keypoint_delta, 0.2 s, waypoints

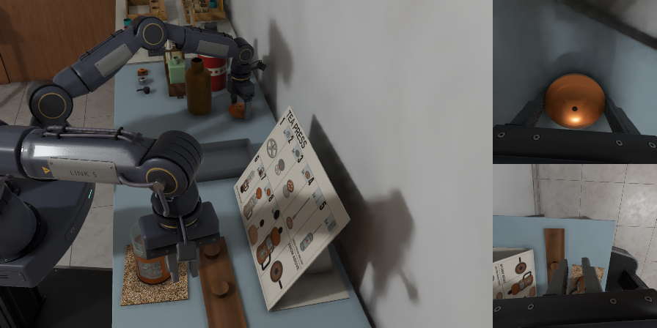R -94 613 481, 0 100 0, -94 0 -33, 20. L -11 894 1414, 0 100 0, 50 0 -87, 84. Base. Camera 912, 1 63 78, 100 -1 0

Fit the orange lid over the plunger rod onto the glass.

R500500500 L500493500497501504502501496 B500500500
